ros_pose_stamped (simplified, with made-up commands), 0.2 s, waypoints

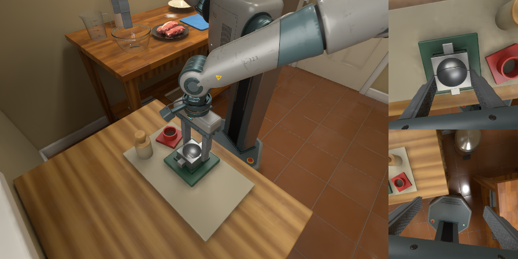R 522 27 1219, 0 0 -100, 0 -100 0, 128. L 453 407 944, 0 -1 -100, 32 -95 1, 66. Camera 630 748 1447, -31 -61 -73, -90 44 1
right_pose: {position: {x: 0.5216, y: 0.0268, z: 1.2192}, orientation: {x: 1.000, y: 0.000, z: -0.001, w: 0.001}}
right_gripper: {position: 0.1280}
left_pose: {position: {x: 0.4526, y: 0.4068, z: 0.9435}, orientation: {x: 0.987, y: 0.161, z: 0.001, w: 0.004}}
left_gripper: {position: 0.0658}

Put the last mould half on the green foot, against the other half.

right_pose: {position: {x: 0.5216, y: 0.0270, z: 1.2192}, orientation: {x: 1.000, y: 0.000, z: -0.001, w: 0.000}}
left_pose: {position: {x: 0.4525, y: 0.4070, z: 0.9433}, orientation: {x: 0.987, y: 0.161, z: 0.001, w: 0.004}}
left_gripper: {position: 0.0858}
